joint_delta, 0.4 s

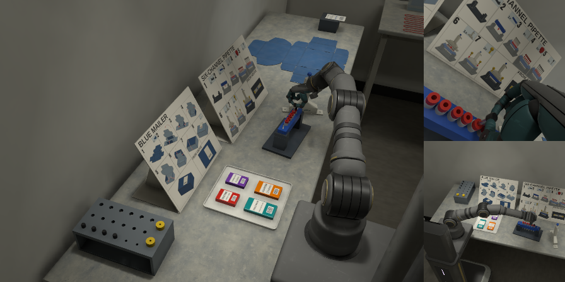R joints 76 61 1 47 38 54 -73, 306 -561 141, 4 -1 -100, 93 -36 4, 2, tips 15 28 90, 15 48 91, 6 38 53. Torso joints 573. Base. Camera 104 736 991, 30 -72 -63, -92 -40 2

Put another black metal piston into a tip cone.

R501511504503503488490498t501506498i501494497m500500500
